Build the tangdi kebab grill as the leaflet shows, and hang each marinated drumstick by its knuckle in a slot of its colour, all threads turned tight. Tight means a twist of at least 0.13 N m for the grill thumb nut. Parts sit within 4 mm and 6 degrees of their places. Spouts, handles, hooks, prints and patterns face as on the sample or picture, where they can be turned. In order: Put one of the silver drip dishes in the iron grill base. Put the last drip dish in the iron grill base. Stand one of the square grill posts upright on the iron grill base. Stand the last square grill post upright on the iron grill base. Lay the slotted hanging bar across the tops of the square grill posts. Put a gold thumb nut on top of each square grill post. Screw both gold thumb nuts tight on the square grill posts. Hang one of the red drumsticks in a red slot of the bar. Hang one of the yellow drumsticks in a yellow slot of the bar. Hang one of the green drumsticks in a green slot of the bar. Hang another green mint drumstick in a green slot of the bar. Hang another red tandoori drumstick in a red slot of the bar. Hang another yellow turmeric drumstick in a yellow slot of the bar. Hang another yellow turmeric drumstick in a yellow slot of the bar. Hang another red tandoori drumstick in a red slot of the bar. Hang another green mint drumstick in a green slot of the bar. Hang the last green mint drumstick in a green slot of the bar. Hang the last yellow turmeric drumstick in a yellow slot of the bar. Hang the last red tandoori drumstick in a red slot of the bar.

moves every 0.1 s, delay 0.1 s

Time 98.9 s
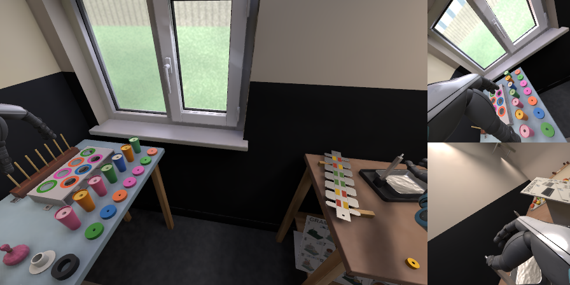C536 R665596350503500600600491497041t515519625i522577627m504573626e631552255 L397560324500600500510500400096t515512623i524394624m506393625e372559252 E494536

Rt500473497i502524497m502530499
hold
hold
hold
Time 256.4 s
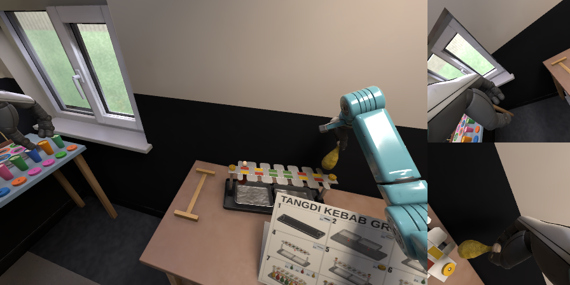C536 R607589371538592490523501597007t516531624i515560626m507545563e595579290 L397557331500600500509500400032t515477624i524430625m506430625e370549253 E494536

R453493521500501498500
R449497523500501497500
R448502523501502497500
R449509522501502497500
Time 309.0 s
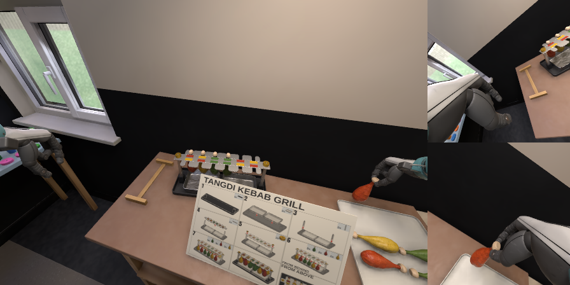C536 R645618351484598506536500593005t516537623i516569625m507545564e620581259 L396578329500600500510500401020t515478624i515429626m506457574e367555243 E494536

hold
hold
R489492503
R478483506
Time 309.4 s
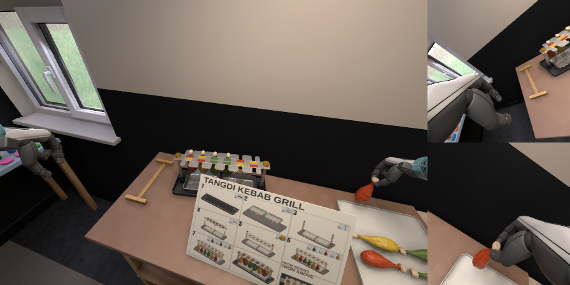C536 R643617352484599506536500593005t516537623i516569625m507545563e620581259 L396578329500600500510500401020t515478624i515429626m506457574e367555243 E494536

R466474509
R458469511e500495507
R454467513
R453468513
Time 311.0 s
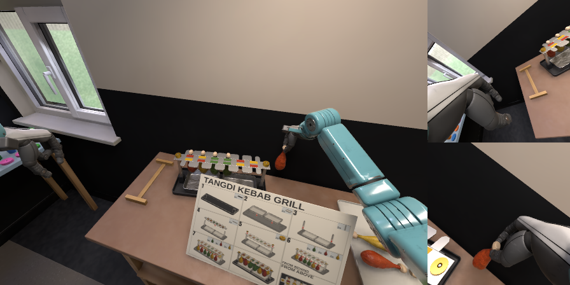C536 R567610388486599505521498598005t516537623i516569625m507545563e586582293 L396578329500600500510500401020t515478624i515429626m506457574e367555243 E494536

R445511514502491498500
R443508508502490498500
R442505504502489498500
R444504501502489498500
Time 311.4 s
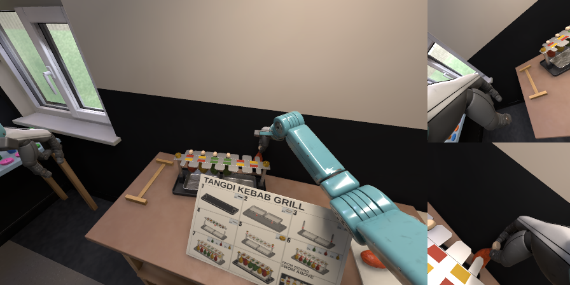C536 R544614393489599506506495600005t516537623i516569625m507545563e573581298 L396578329500600500510500401020t515478624i515429626m506457574e368555243 E494536

R454504491501492498500
R466504483501494498500
R481504479
R491503480
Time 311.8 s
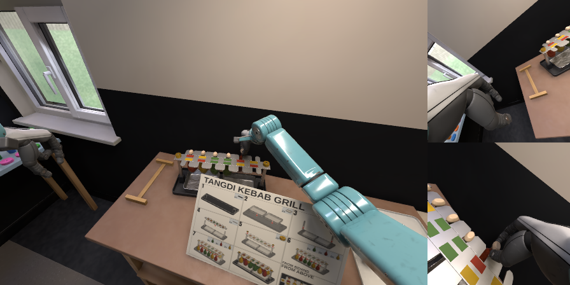C536 R529616387491599506497493600005t516537623i516569625m507545563e568585297 L396578329500600500510500401020t515478624i515429626m506457574e368555243 E494536

R497502487
hold
hold
hold
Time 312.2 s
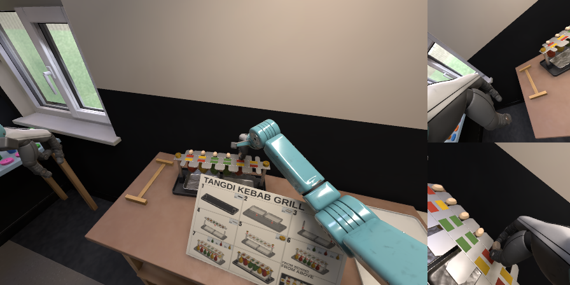C536 R528616384491599506497494600005t516537623i516569625m507545563e569587295 L396578329500600500510500401020t515478624i515429626m506457574e368555243 E494536

R501499500
hold
hold
hold
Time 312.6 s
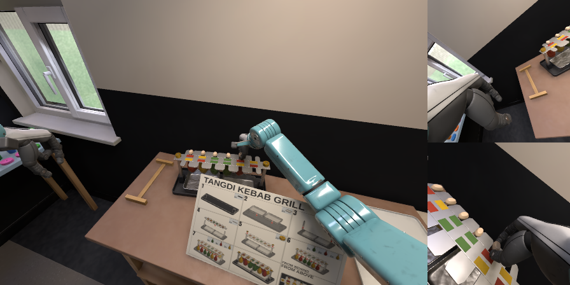C536 R528616384491599506497494600005t516537623i516569625m507545563e569587295 L396578329500600500510500401020t515478624i515429626m506457574e367555243 E494536

R501501501
R502502502t500504499i500496499
Rt500501500i500499500
R501500501t500499500i500501500
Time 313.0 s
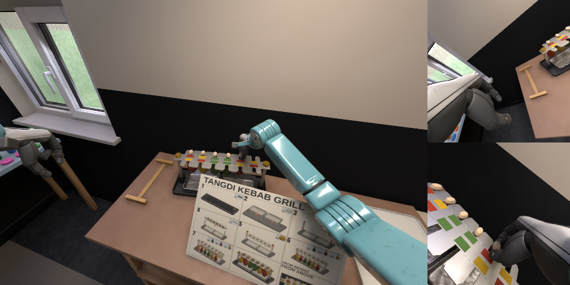C536 R529617384491599506497494600006t516536624i515569625m507545563e569587295 L396578329500600500510500401020t515478624i515429626m506457574e367555243 E494536

Rt500499500i500501500
Rt500498500i500502500
Rt500498500i500502500
Rt500492500i500506500m500500502
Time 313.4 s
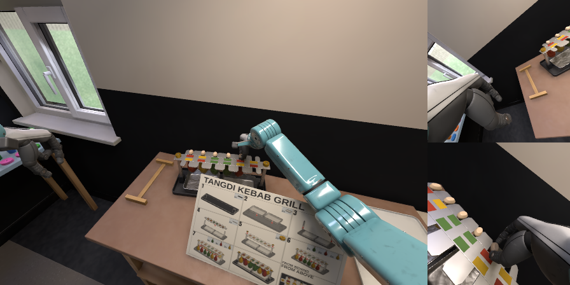C536 R529616384491599506497494600009t516534624i515571625m507545563e569587295 L396578329500600500510500401020t515478624i515429626m506457574e367555243 E494536

Rt500487500i500506500m500499506
Rt500487500i500504500
Ri500500501m500500506
R500498500i500498500m500500506
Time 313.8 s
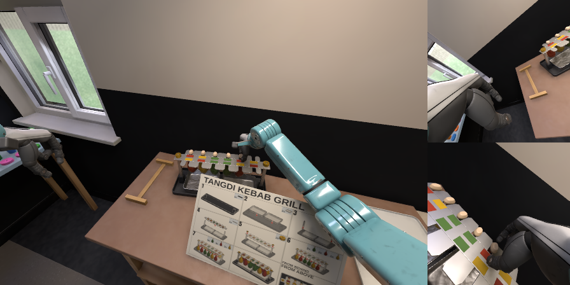C536 R529616384491599506497494600024t515521624i515577625m507544569e569587295 L396578329500600500510500401020t515478624i515429626m506457574e367555243 E494536

R500488500t500497501
R502477499
R513471491499499499500e516492503
R525470482
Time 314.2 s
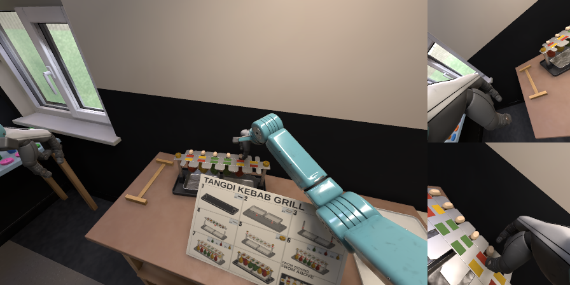C536 R531609383491599506497494600026t515518625i515575625m507544574e572585296 L396578329500600500510500401020t515478624i515429626m506457574e368555243 E494536

R534472476499499498500
R538475474498498498500
R539477473498498498500
R540477472498498498500
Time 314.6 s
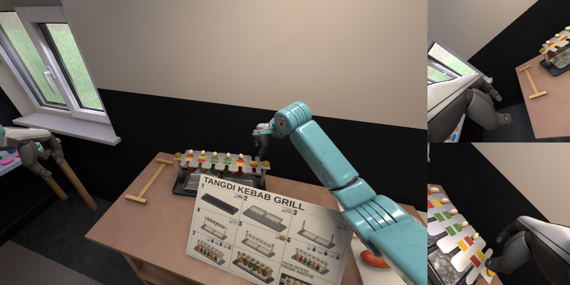C536 R546597373494600504495495600026t515518625i515575625m507544574e586584292 L396578329500600500510500401020t515478624i515429626m506457574e368555243 E494536

R540478472498498498500
R540477472498498498500
R540477472498499498500
R540477473498499498500
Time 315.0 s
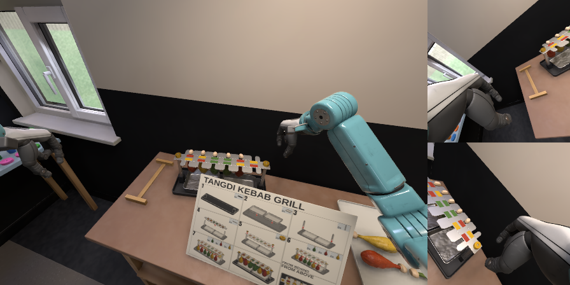C536 R562588361497600503492497600026t515518625i515575625m507544574e599582286 L396578329500600500510500401020t515478624i515429626m506457574e367555243 E494536

R539478473498498498500
R537478474498498498500
R530482479499499498500
R521488486499499498500
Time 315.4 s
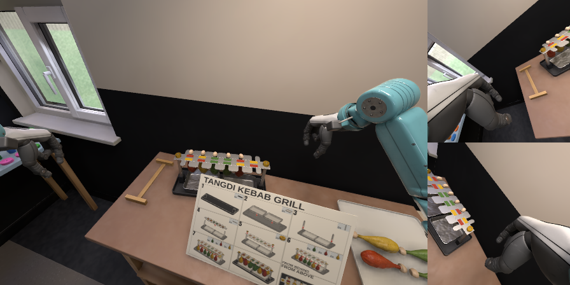C536 R578579350500600501490499599026t515518625i515575625m507544574e610577279 L396578329500600500510500401020t515478624i515429626m506457574e367555243 E494536

R510494493
R503498498
hold
hold
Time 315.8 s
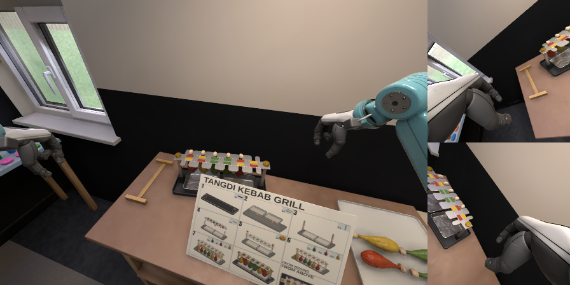C536 R580578349500600500489500599026t515518625i515575625m507544574e612576278 L396578329500600500510500401020t515478624i515429626m506457574e368555243 E494536

B500499499
B499496492
B496489478
B493482462
B491475449
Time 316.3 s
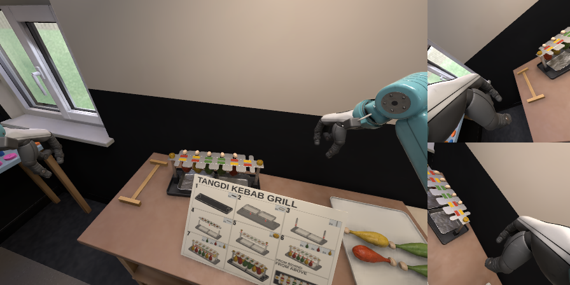C536 R580577349501600500489500599026t515518625i515575625m507544574e612576278 L396578329500600500510500400020t515478624i515429626m506457574e368555243 E494536

B489470439
B487467433
B487466430
B487466431
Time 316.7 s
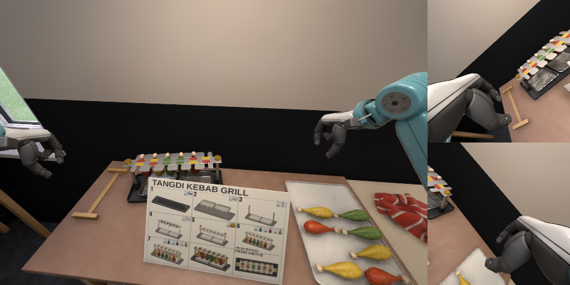C536 R580578349500600500489500599026t515518625i515575625m507544574e611576278 L396578329500600500510500400020t515478624i515429626m506457574e367555243 E494536

B488468436
B490473445
B492479456
B494486470
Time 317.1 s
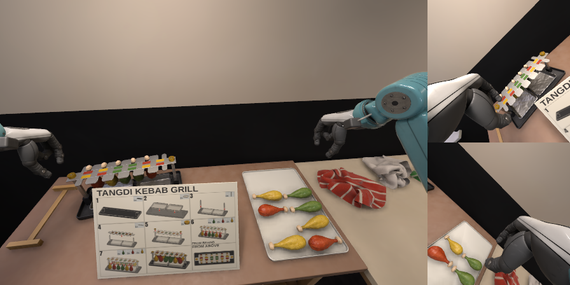C536 R580578349500600500489500599026t515518625i515575625m507544574e611576278 L396577329500600500510500401020t515478624i515429626m506457574e367555243 E494536

B497493485
B500496491
B502491484
B503482468
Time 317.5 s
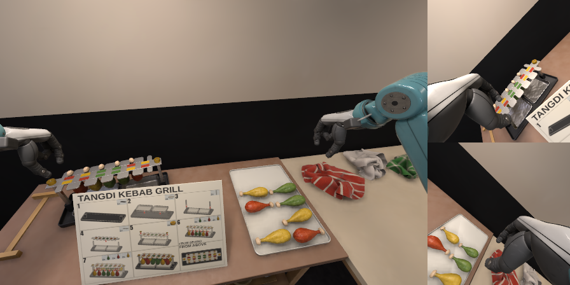C536 R580577349501600500489500599026t515518625i515575625m507544574e613576278 L396578329500600500510500401020t515478624i515429626m506457574e369555244 E494536

B503474453
B503468442
B504463434
B504461430
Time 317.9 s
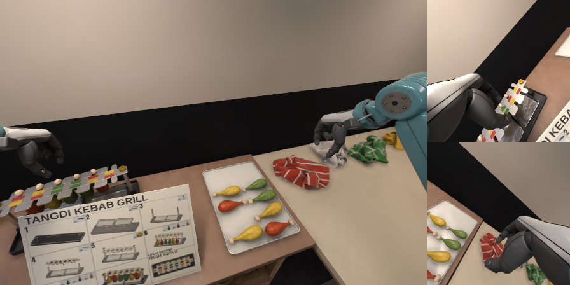C536 R580577349501600500489500599026t515518625i515575625m507544574e612576278 L396578329500600500510500400020t515478624i515429626m506457574e368555244 E494536

B504462430
B503464434
B503468442
B503474453
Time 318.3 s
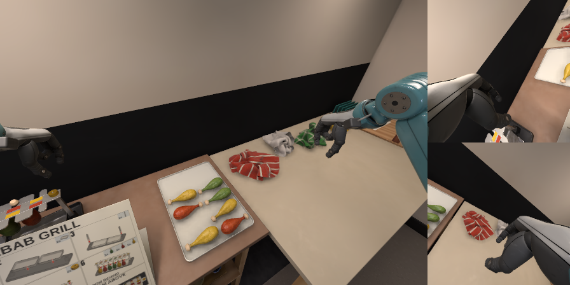C536 R580578349500600500489500599026t515518625i515575625m507544574e611576278 L396577329500600500510500401020t515478624i515429626m506457574e367555243 E494536

B502481466
B501490480
hold
hold
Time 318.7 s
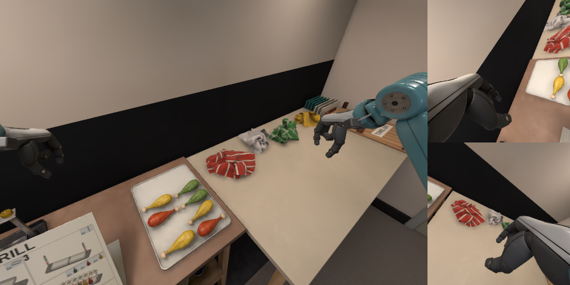C536 R580578349500600500489500599026t515518625i515575625m507544574e611576278 L396577329500600500510500401020t515478624i515429626m506457574e367555243 E494536

hold
hold
hold
hold
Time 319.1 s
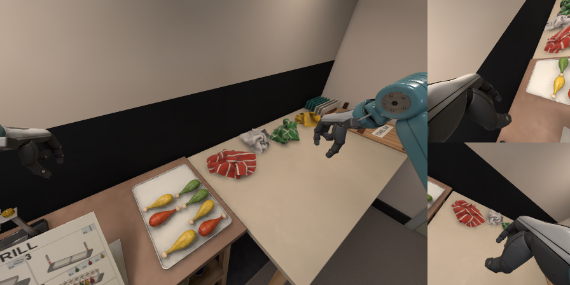C536 R580578349500600500489500599026t515518625i515575625m507544574e611576278 L396577329500600500510500401020t515478624i515429626m506457574e367555243 E494536

hold
hold
hold
L510507501501498499500
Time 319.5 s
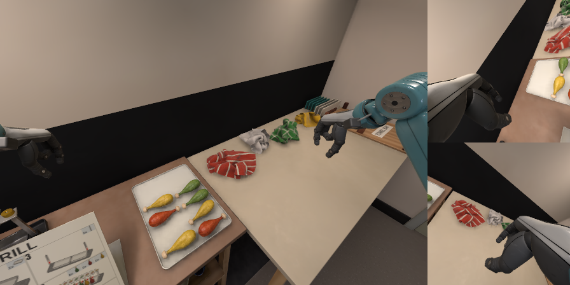C536 R580578349500600500489500599026t515518625i515575625m507544574e611576278 L396578329500600500510500401020t515478624i515429626m506457574e367555243 E494536

L520516501501495498500
L532525502501493496500
L539530503502491495500
L543534503502490495500
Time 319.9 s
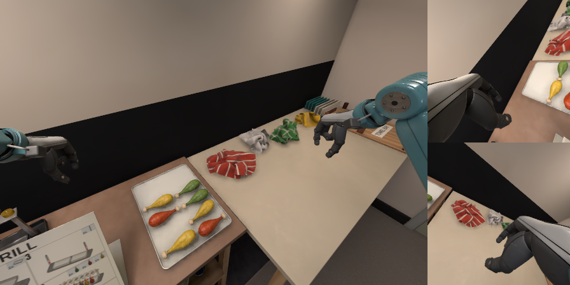C536 R580578349500600500489500599026t515518625i515575625m507544574e611576278 L408587330505600502519501402020t515478624i515429626m506457574e370560247 E494536

L543534503503490495500
L543533503503490495500
L544533503502490495500
L544534503502490495500
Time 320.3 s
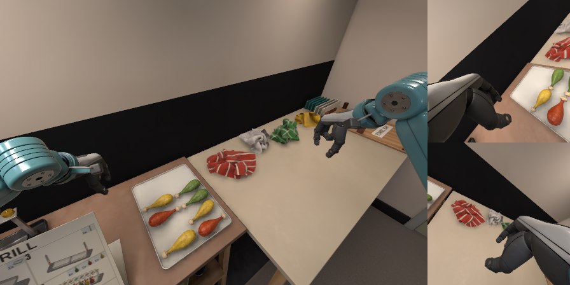C536 R580578349501600500489500599026t515518625i515575625m507544574e611576278 L426601331511599507534503406020t515478624i515429626m506457574e377572255 E494536

L544534503502490495500
L543533502503490495500e530529517
L543533502503490495500e532528515
L543534503502490495500e535528513
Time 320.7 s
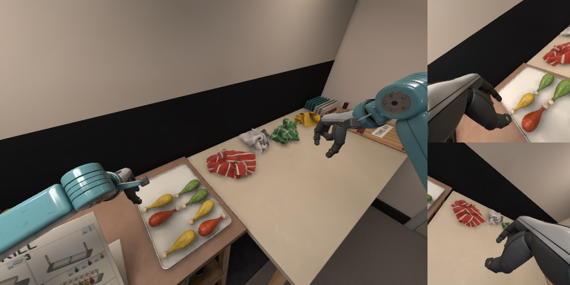C536 R580577349501600500489500599026t515518625i515575625m507544574e611576278 L444615333517598512547503412020t515478624i515429626m506457574e390584262 E494536

L543534503502490495500e538528511
L543534503503490495500e539527508
L543534502503490495500e541525506
L543533502502490496500e542522505
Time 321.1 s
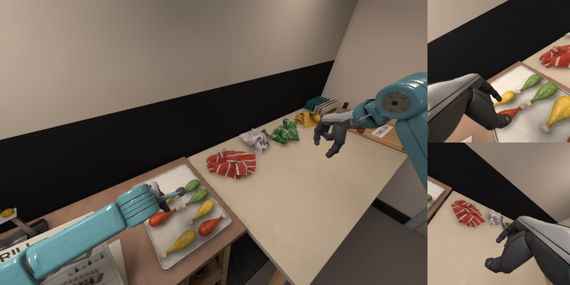C536 R580578349501600500489500599026t515518625i515575625m507544574e611576278 L463629334522596518560502420020t515478624i515429626m506457574e406595266 E494536

L541531502502491496500e541519503
L534525502502493496500e534514501
L524519501502495497500e524509499
L512510501501497498500
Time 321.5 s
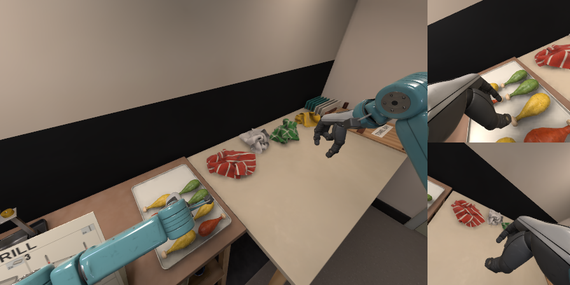C536 R580578349500600500489500599026t515518625i515575625m507544574e611576278 L477640335524594523568500427020t515478624i515429626m506457574e420602267 E494536

hold
hold
hold
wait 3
L500510500
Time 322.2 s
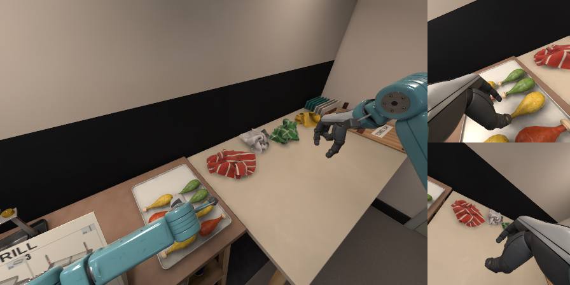C536 R580578349500600500489500599026t515518625i515575625m507544574e611576278 L478641335525594524569500428020t515478624i515429626m506457574e421602267 E494536

L500520499
L500526498
L499526499
L500525499
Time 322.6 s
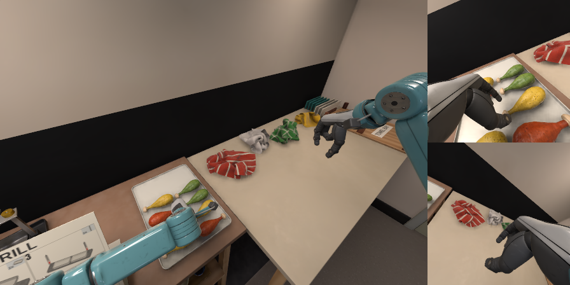C536 R580578349500600500489500599026t515518625i515575625m507544574e611576278 L478649335525594523569500428020t515478624i515429626m506457574e423604264 E494536

L500522500
L500513500500500501500e502501500
Le500499502
hold
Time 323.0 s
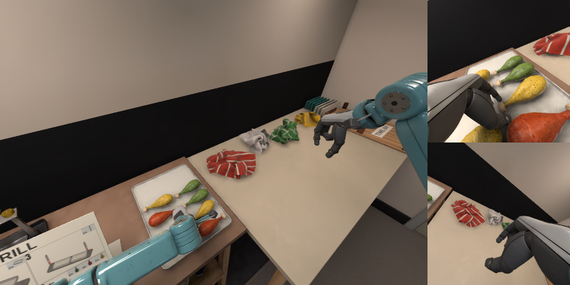C536 R580578349500600500489500599026t515518625i515575625m507544574e611576278 L478656335524594523569500428020t515478624i515429626m506457574e424605263 E494536

Lt500497500i500505499
L500500500t500495500i500507499
hold
Lt500496500i500504500
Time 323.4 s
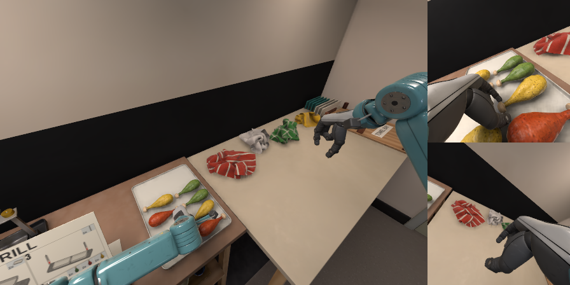C536 R580578349500600500489500599026t515518625i515575625m507544574e611576278 L478656335524594523569500428015t515475624i515433625m506457574e424605263 E494536

Lt500496500i500504500
Lt500496500
Lt499496500i500504500
Lt500498499i500502499
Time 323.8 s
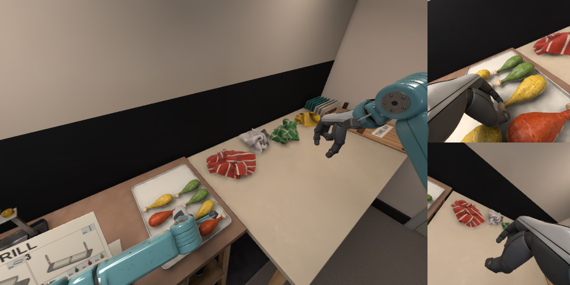C536 R580578349500600500489500599026t515518625i515575625m507544574e611576278 L478656335524594523569500428010t515471625i515436626m506457574e424605263 E494536

Lt500494498i501506498m500500498
Lt501493498i501507498m500500497
L500498500i501507498
L502489501497500503500m500500497
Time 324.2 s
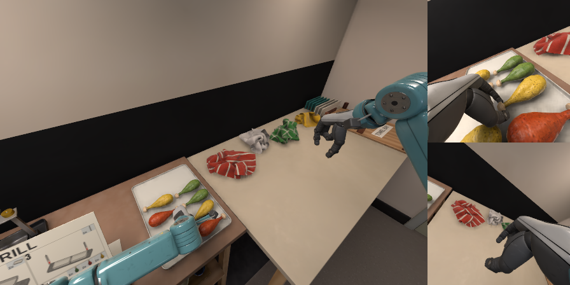C536 R580578349500600500489500599026t515518625i515575625m507544574e611576278 L478656335524594523569500428008t516470624i515438625m506457572e424605263 E494536

L503478503494500506500m500500497
L506466506491500509500m500500497
L509458508488500512500
L512454511487500514500t500493498m500500497e531472535
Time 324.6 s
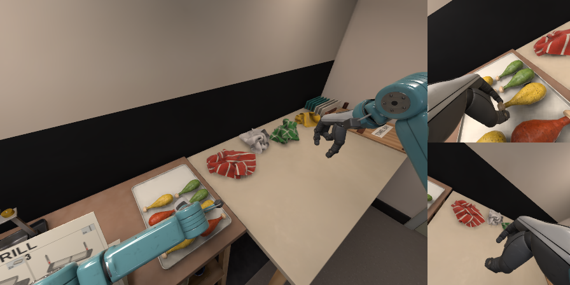C536 R580578349501600500489500599026t515518625i515575625m507544574e612576278 L480641337510599509569500428008t516471624i516438625m506457568e430600272 E494536

L513454512487500514500e535467535
L514455513487500513500t500494499i500505499m500500497e535461534
L514457512487500512500t500497500i500503500m500499498e533454533
L511465511490500511500t501496499e527456526
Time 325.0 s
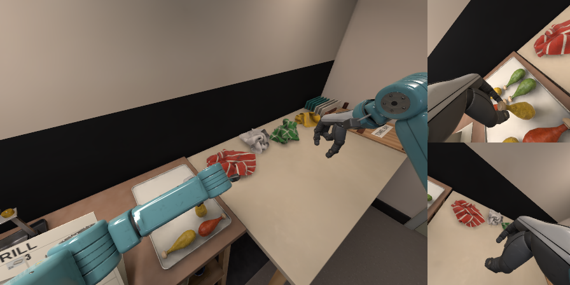C536 R580578349501600500489500599026t515518625i515575625m507544574e611576278 L484625341493600493569500428008t515470624i515437625m506456565e444584286 E494536

L508475508493500508500t501495499i501505499m500499500e520465517
L504486504i501506498e510481508
Lt501494499i501507498m500500499
L499500500500500500500t501493498
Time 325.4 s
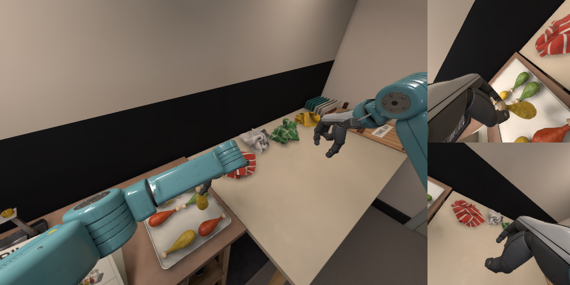C536 R580578349500600500489500599026t515518625i515575625m507544574e611576278 L486618343486598487569500428009t515470624i515438625m507456565e450575290 E494536

Lt501492498i501507498m500499498
hold
hold
hold
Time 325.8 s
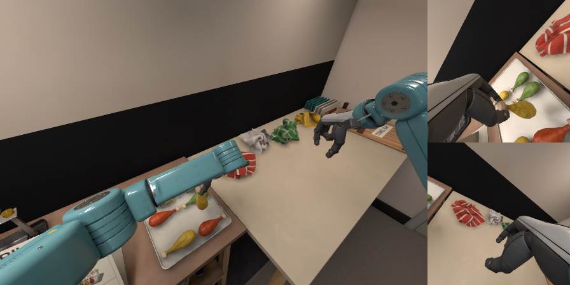C536 R580578349500600500489500599026t515518625i515575625m507544574e611576278 L486618343486598487569500428009t516470624i515438625m507455563e449575290 E494536

E508500
E530502
E562504
E595506
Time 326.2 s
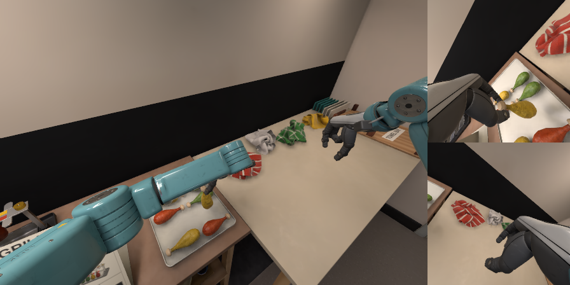C537 R592578339500600500500500600026t515518625i515575625m507544574e616576266 L499618343485598488561500421009t516470624i515438625m507455563e456575295 E500537

E622507
E636508
E635507
E620507
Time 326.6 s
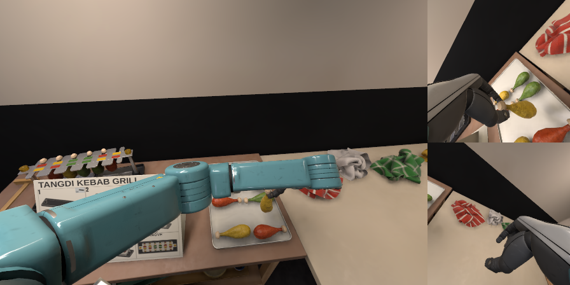C539 R637577275500600500552500585026t515518625i515575625m507544574e619575199 L559617327481598498511500401009t516470624i515438625m507455563e498574308 E532539

E592505
E555503
hold
hold
